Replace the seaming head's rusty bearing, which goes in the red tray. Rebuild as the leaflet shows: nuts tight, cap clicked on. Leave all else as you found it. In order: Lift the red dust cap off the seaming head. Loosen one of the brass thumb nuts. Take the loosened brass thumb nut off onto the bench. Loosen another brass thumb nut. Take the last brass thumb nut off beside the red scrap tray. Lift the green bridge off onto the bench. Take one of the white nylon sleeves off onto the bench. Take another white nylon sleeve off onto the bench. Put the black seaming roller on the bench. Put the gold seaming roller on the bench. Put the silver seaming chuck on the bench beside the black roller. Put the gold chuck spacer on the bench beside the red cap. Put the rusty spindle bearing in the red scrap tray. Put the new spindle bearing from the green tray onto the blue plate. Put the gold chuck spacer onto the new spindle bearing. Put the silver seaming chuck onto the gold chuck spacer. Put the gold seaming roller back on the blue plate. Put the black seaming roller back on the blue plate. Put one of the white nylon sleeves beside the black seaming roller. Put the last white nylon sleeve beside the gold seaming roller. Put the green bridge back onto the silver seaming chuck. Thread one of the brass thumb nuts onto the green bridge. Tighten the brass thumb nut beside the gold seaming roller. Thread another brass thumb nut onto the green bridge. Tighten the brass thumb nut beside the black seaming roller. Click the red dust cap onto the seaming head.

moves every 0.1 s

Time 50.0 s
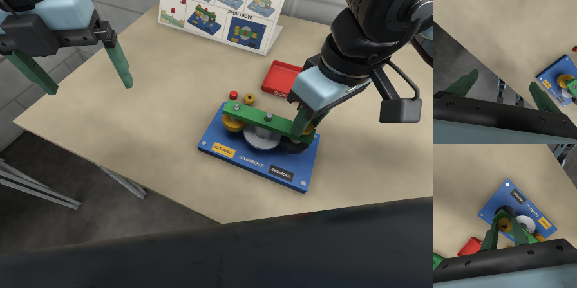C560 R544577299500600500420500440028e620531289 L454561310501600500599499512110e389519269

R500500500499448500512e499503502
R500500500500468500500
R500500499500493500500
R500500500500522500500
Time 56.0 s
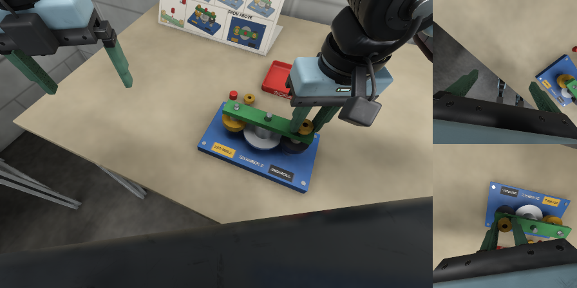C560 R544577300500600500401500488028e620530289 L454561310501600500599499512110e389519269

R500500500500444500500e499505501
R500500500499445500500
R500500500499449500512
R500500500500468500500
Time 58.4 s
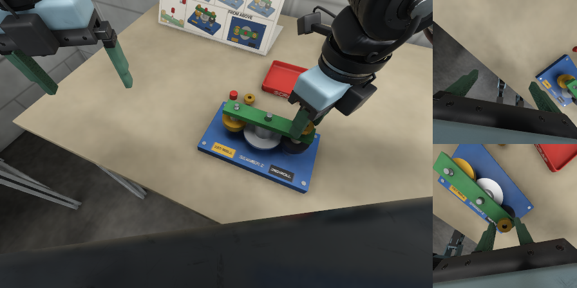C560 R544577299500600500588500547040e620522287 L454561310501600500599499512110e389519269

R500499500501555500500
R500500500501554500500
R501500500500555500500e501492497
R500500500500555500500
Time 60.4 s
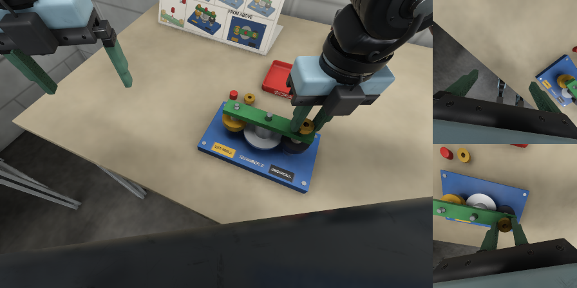C560 R544576299500600500599500512028e620521287 L454561310501600500599499512110e389519269

R501500499499444500500
R501500499499444500500e500505501
R501500499499445499500
R501500499499444499500
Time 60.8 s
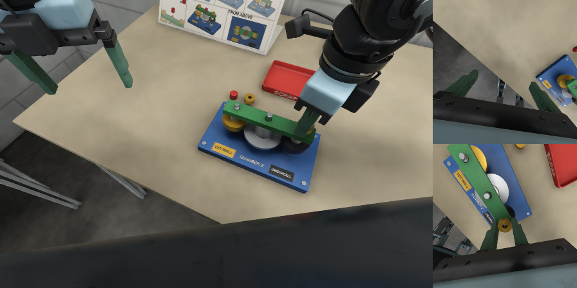C560 R544576299500600501557500582028e620523287 L454561310501600500599499512110e389519269

R501500499499445500500e500505501
R501500499499445500500
R501500499499445499500
R501500500499445499500e499505502
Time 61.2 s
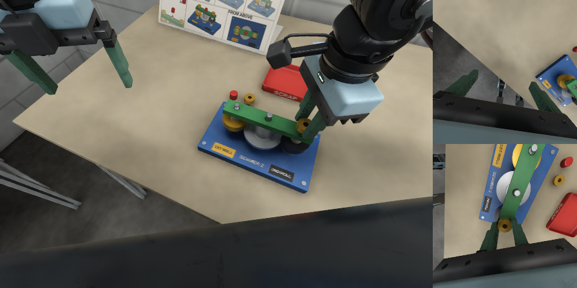C560 R544576299500600501477499597028e620526288 L454561310501600500599499512110e389519269

R501500500499445499500
R501500500499445500500e498503501
R501500500498444499500
R501500500499445499500
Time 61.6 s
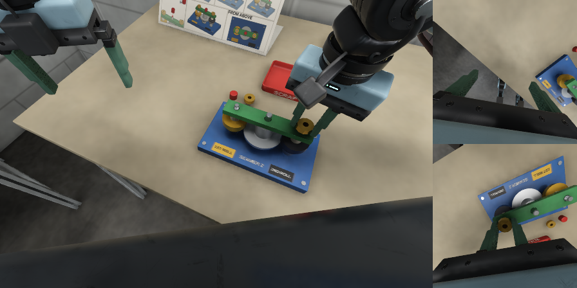C560 R544576299499600501412499548028e620528289 L454561310501600500599499512110e389519269

R500500500499445499500e500505502
R500500500499445499500
R500500500499445500500
R500500500499444500500e500504501
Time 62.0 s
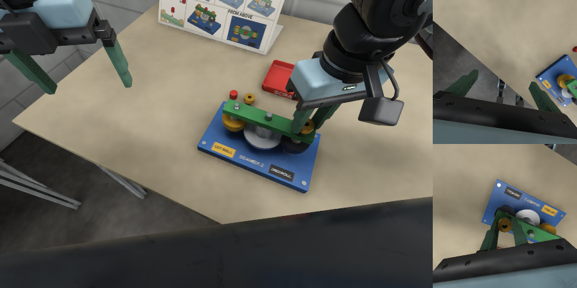C560 R544576299500600500405500468028e620531289 L454561310501600500599499512110e389519269

R500500500500444500500
R500500500500448500512
R500500500499468500500
R500500500500493500500
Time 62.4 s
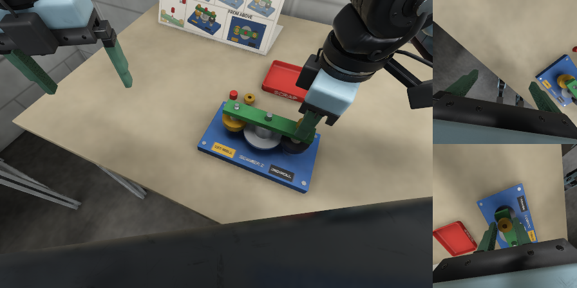C560 R545576299500600500448500415040e620533290 L454561310501600500599499512110e389519269

R500500500500522500500e500495500
R500500499500544500500
R500500500501554500500e500492498
R500501500500555499500
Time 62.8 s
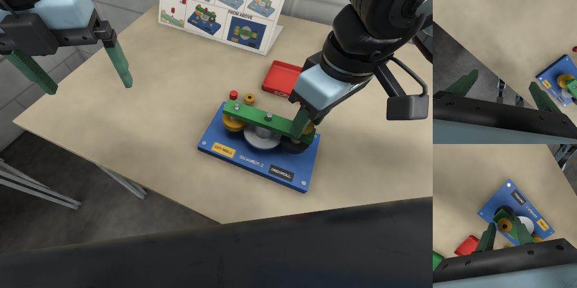C560 R544576299500600500411500453040e620531289 L454561310501600500599499512110e389519269

R500500500500555500500
R500500500501555500500e502495498
R500500500501556500500
R500499500500555500500
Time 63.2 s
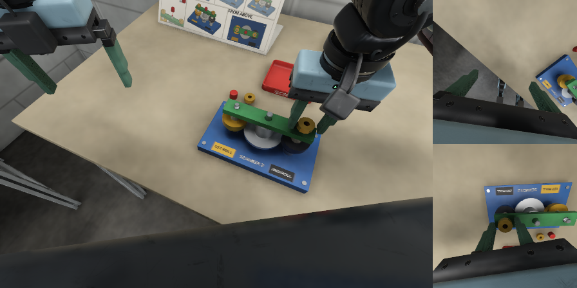C560 R544576299500600500406500535040e620528289 L454560310501600500599499512110e389519269

R500499500500555500500e501493498
R500500500501555500500
R500500500501555500500
R500500500500555500500e499495499
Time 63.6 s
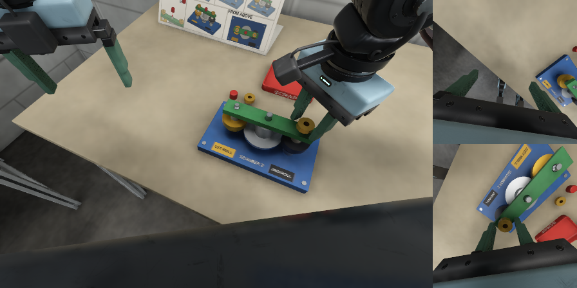C560 R544576299500600500463500593040e620526288 L454561310501600500599499512110e389519269

R500500500500555500500
R500500500501555500500e500493498
R500500500501555499500
R500500500500556500500e499492498
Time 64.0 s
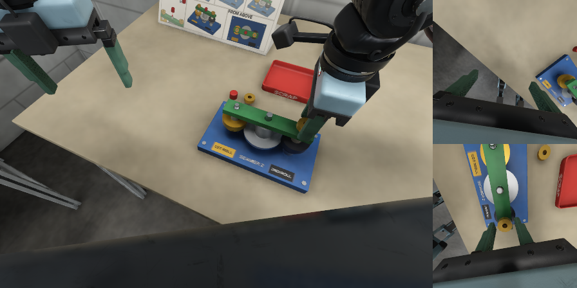C560 R544576299500600500543500590040e620523288 L454561310501600500599499512110e389519269

R500500500500556500500
R501500500501556500500
R500500500501555500500e500493498
R500500501501555500500
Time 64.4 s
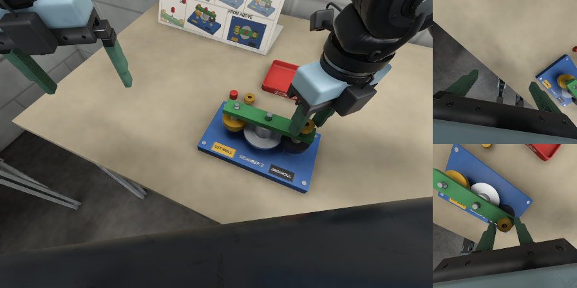C560 R544576299500600500596500528040e620521287 L454561310501600500599499512110e389519269

R500500500500555500500
R500500500500555500500e499493498
R500499500501555499500
R500500500501555499500
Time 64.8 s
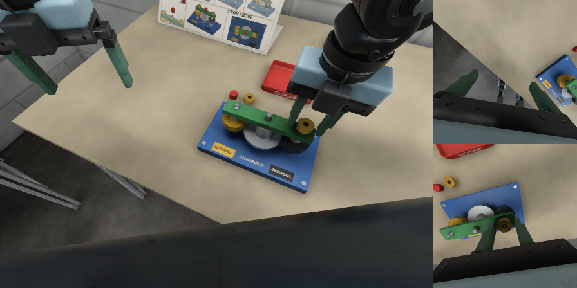C560 R544576299500600500585500448040e620518286 L454561310501600500599499512110e389519269

R500500500500555500500e500494498
R500500500500552501478
R500500500501532500500
R500500500500511500500
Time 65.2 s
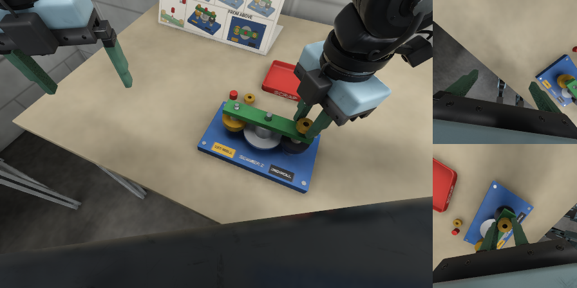C560 R544576299500600500532500405028e620516285 L454561310501600500599499512110e389519269

R500500500500502500500
hold
hold
R500500500500477500500e500500500
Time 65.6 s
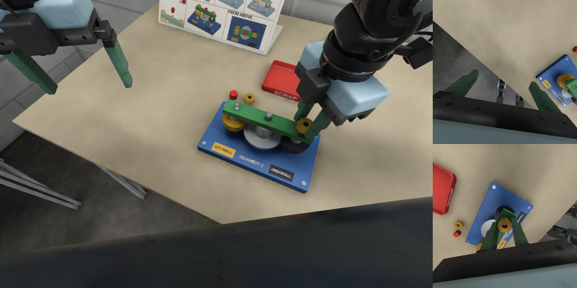C560 R544576299500600500530500405028e620516285 L454561310501600500599499512110e389519269

R500500500499455500500
R500500500499447500500
R500499500499447500500e500506502
R500499499499447500500
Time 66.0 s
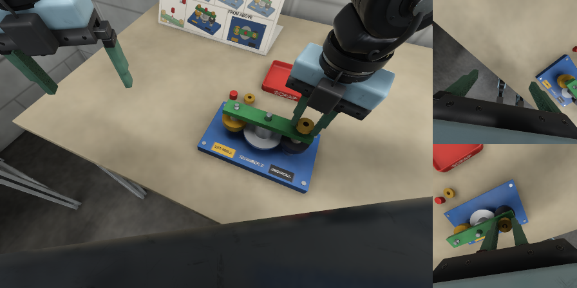C560 R544576299500600500586500449028e620518286 L454561310501600500599499512110e389519269

R500499499499447500500
R500499499499447500500e499505502
R500499499499447500500
R500499499499447500500e500503501
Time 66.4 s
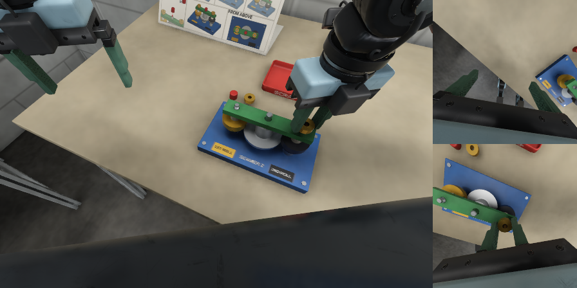C560 R544576299500600500596500527028e620521287 L454561310501600500599499512110e389519269

R501499499499447500500
R501499499499447500500
R501498499499447500500
R501498499499447500500e499503501
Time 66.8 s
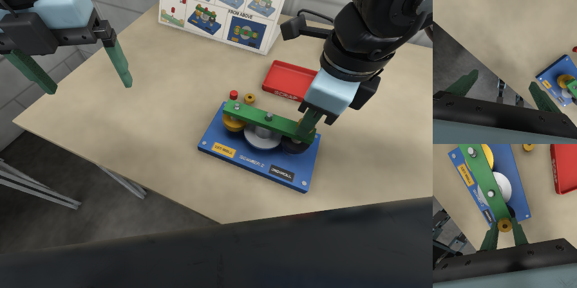C560 R544576299500600500548500588028e620524287 L454561310501600500599499512110e389519269

R501498499499446500500
R501498499499446500500
R501498499499447499500e498502502
R501498500499447499500
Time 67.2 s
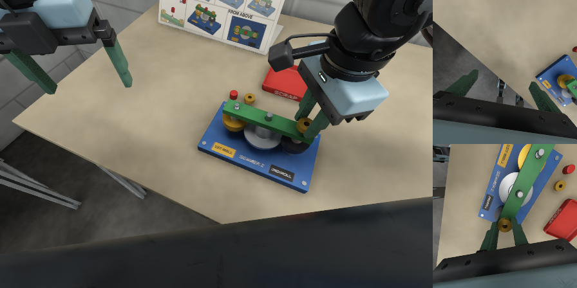C560 R544576299500600500469499595028e620526288 L454561310501600500599499512110e389519269

R501498500499448500500
R501497500499447500500
R501497500499447500500e499503501
R500497500499447500500
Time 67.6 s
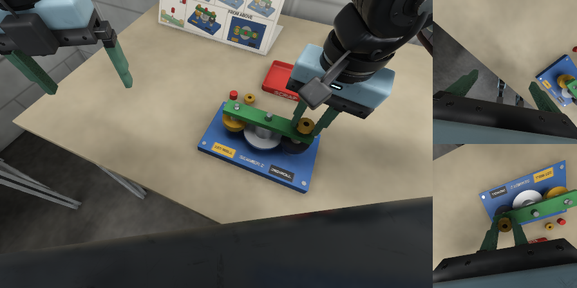C560 R544576299500600500410500544028e620529288 L454561310501600500599499512110e389519269

R500497500500447500500
R500497500500446500500e499502501
R500499499499447499500
R500500500499447500500
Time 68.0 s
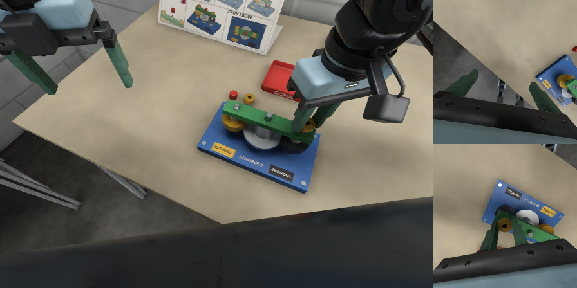C560 R544575299500600500406500466028e620530289 L454561310501600500599499512110e389519269

R500500500500450500500e500505501
R500500500500469500500
hold
hold
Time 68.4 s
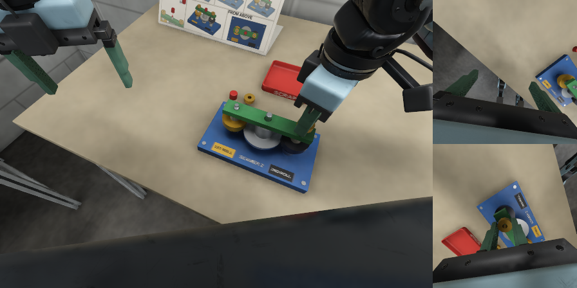C560 R544575299500600500432500426028e619532290 L454561310501600500599499512110e389519269

R500499500500500500500
hold
hold
R500496500
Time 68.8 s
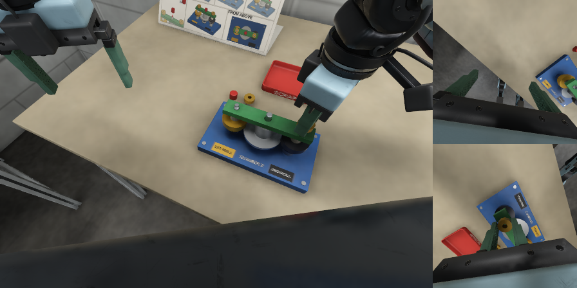C560 R544575299500600500432500426028e619532290 L454561310501600500599499512110e389519269

R500491501500503500500
R501491506500516500500
R502494512500531500500
R503501516500541500500e499495499
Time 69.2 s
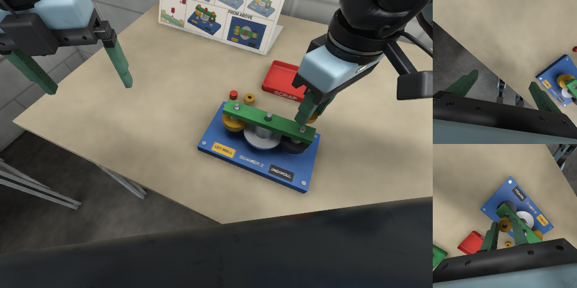C560 R545572303500600500412500452028e619530290 L454561310501600500599499512110e389519269

R503508519501547500500e500497499
R503512519501549500500e500502500
R503514519501549500500e499504501
R503516519501549500500e499503501
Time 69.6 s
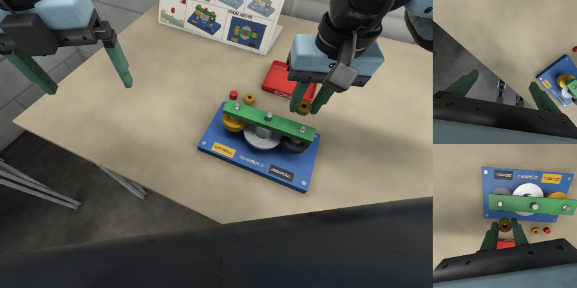C560 R546577311500600500403500523028e619530290 L454561310501600500599499512110e389519269

R503517519501550500500e499505502
R503517518501550500500e498506502
R503518518500549500500e498505502
R503520519500549500500
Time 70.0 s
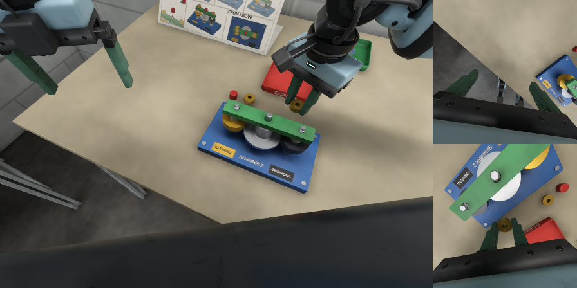C560 R548585320500600500445500584028e618533291 L454561310501600500599499512110e389519269

R503520519501549500500
R503521519501550499500
R502522518501549499500e494507505
R502523516501544500500e495508504
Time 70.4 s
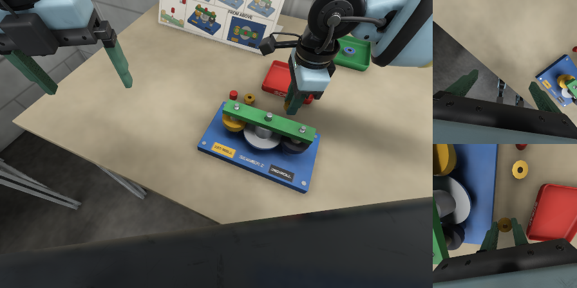C560 R549594327500600499516500599028e617536292 L454561310501600500599499512110e389519269

R503522514501537500500e498509502
R502517508501521500500e497506502
R500512502501507500500
R499507500
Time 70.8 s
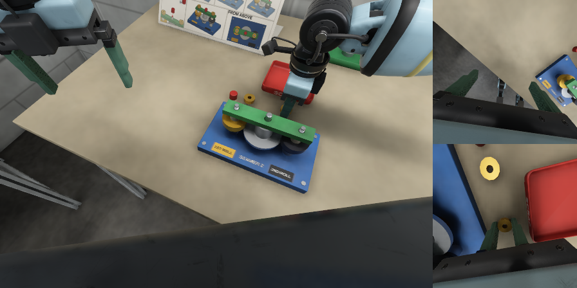C560 R549602330500600500541500591028e616539293 L454561310501600500599499512110e389519269

R500505499500500500516
hold
hold
hold
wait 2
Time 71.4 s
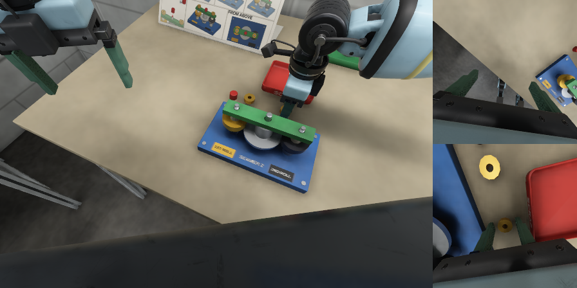C560 R549602330500600500541500591044e616540293 L454561310501600500599499512110e389519269

R500491501
R499480500500500500504
R496468496
R493461491
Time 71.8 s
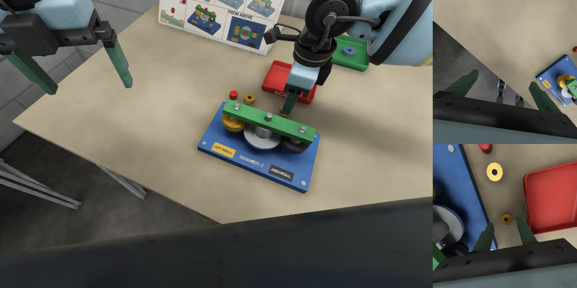C560 R548592329500600500541500591048e616537293 L454561310501600500599499512110e389519269

R488460485
R483463480e493480502 Le500500500
R479468475
R477472472
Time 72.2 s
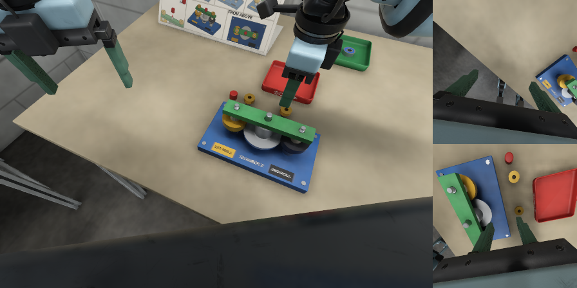C560 R540577320500600501541499591048e613529294 L454561310501600500599499512110e389519269

R475477470
R475483470
R479494475
R485505482
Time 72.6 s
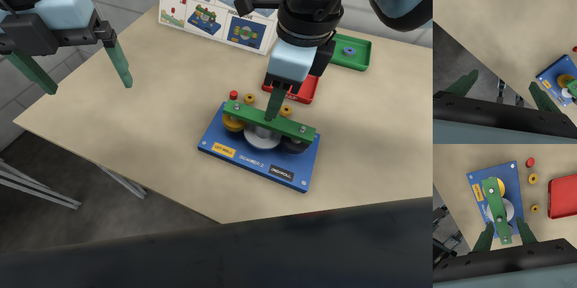C560 R531571308500600501541499591048e607524297 L454561310501600500599499512110e389519269

R492515490
R498521497e501506501
R500520500e501507501
R500514500e502508501
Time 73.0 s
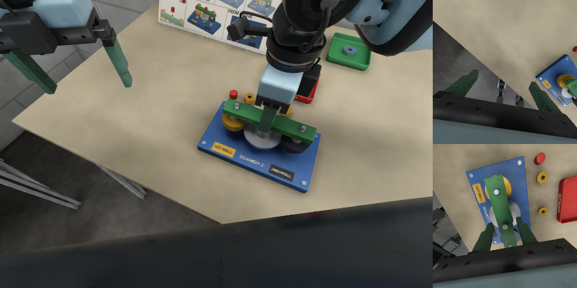C560 R529579306500600500541500591048e605526298 L454561310501600500599499512110e389519269

R500507500e502503500
hold
hold
R500500500500500500472
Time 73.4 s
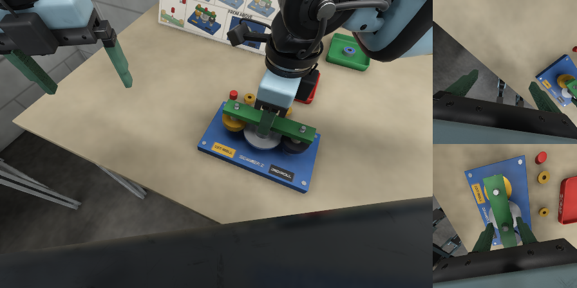C560 R529580306500600500541500591048e605527298 L454561310501600500599499512110e389519269

hold
R500501500
R500501500
hold
hold
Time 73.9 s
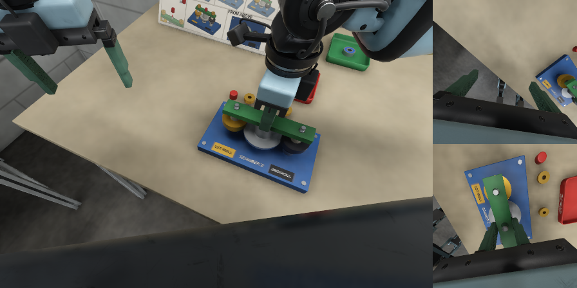C560 R529580306500600500541500591032e605527298 L454561310501600500599499512110e389519269

R500483500
R499467499
R495470493
R490485485
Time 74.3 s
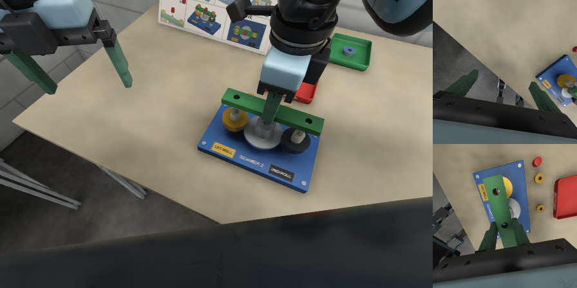C560 R528571304500600500541500591032e604523297 L454561310501600500599499512110e389519269

R485505477
R481519471
R481529468
R482532470e477510510
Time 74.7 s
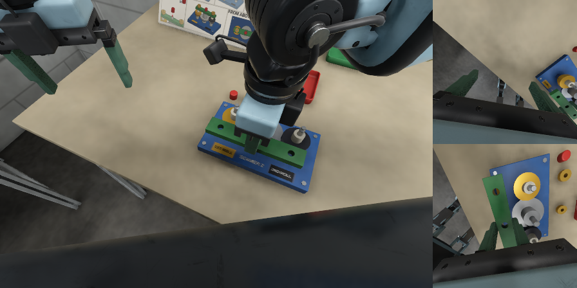C560 R520580292500600500541500591032e597525301 L454561310501600500599499512110e389519269

R483534472e477512510
R484536474e476514510
R488535480
R492532486
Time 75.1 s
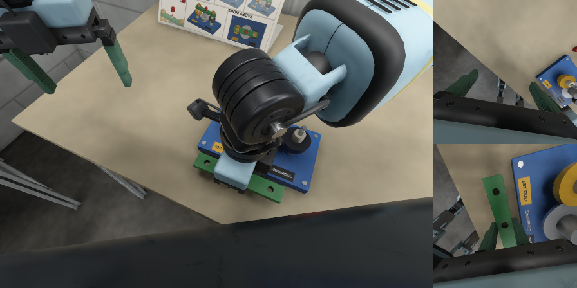C560 R514596282500600500541500591032e587531305 L454560310501600500599499512110e389519269

R496522493
R499512497
R500505500
R500505500501500500514
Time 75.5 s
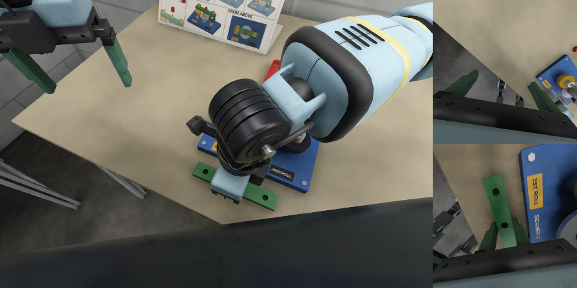C560 R513602281500600500542500591032e585535306 L454560310501600500599499512110e389519269

hold
hold
hold
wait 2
R500492500
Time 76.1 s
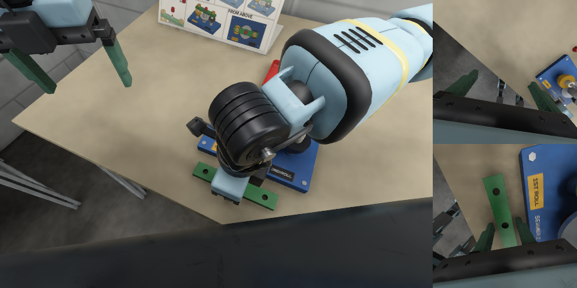C560 R513602281500600500542500591046e585536306 L454560310501600500599499512110e389519269

R500482501499500500492
R500472509
R500465517
R501463525e510478494 Le500499500
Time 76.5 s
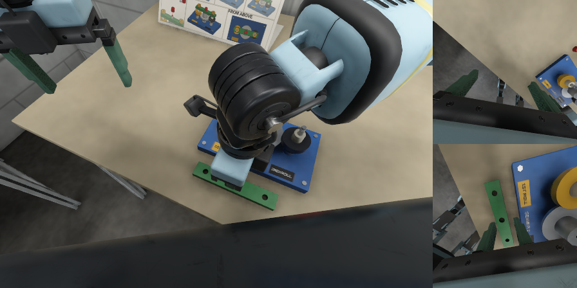C560 R513591284500600500541500591038e587530305 L454560310501600500599499512110e389519269

R501465531
R501468535
R501472536
R501475538
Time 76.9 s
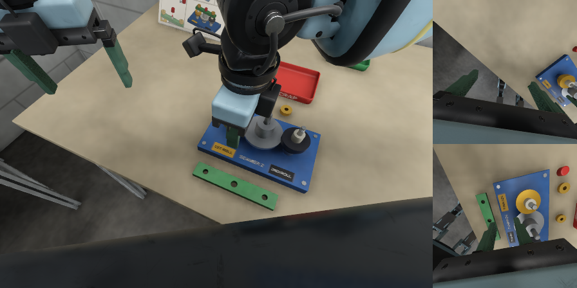C560 R514577299500600500541500591038e590524303 L454561310501600500599499512110e389519269

R501480537
R501492531
R500506522
R500521512e499508502
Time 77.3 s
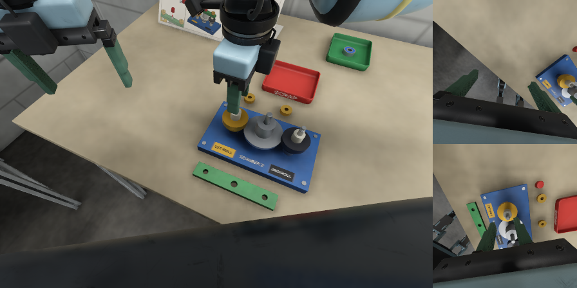C560 R514573312500600500541500591038e590524303 L454561310501600500599499512110e389519269

R500529504
R500526500
R500519499
R500509500
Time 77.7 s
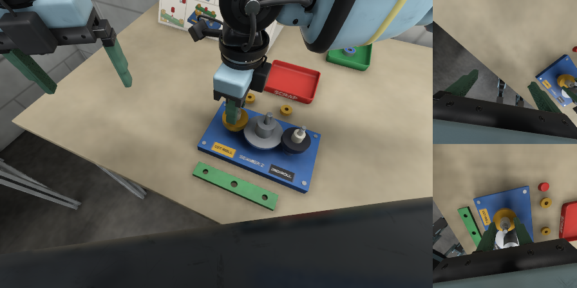C560 R514583313500600500541500591038e590528304 L454560310501600500599499512110e389519269

R500503500
R500500500
R500500500500500500472
R500501500
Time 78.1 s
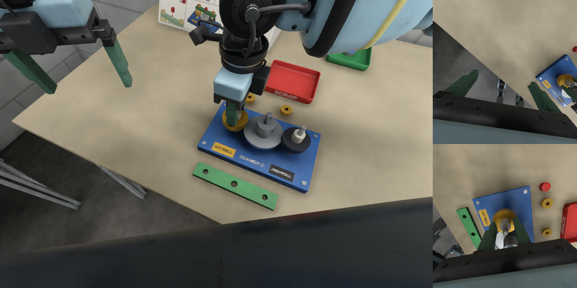C560 R514584313500600500541500591028e590529304 L454560310501600500599499512110e389519269

hold
hold
hold
hold
R500489500
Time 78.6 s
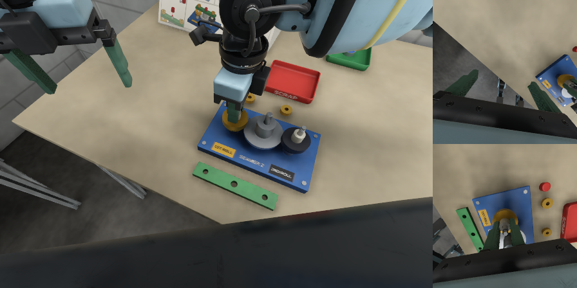C560 R514584313500600500541500591021e590529304 L454561310501600500599499512110e389519269

R500478500
R500472500
R499473501
R493484507
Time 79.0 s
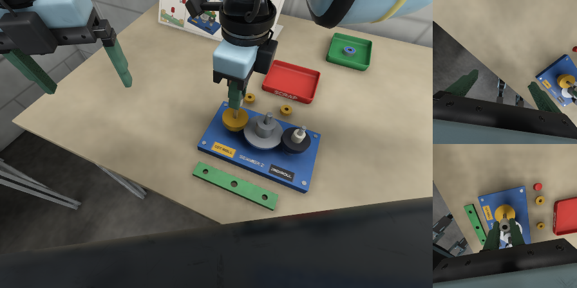C560 R514573314500600500541500591021e590524303 L454560310501600500599499512110e389519269

R486498514
R480516522
R475530527e474512507
R476539526
